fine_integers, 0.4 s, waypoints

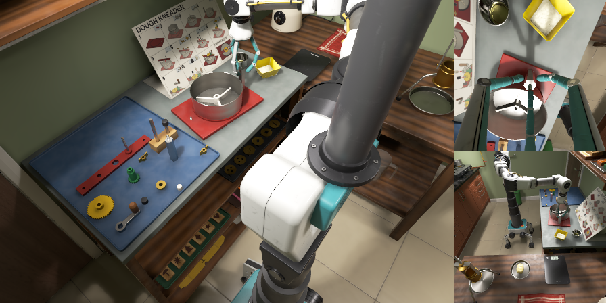R 539 -521 952, 0 1 -100, -95 31 0, 34, tips 0 -24 200, 20 12 200, -20 12 199. Base. Camera -73 263 1677, 43 -47 -78, -77 -63 -5
53937,-52142,95215,-18458,25372,101,3407,0,-2350,19960,2047,1213,19954,-1986,1161,19905,0,0,0

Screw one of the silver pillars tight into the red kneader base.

53983,-52100,95239,-18691,25179,92,2653,0,-1750,19960,1546,914,19954,-1586,961,19905,2,-6,2
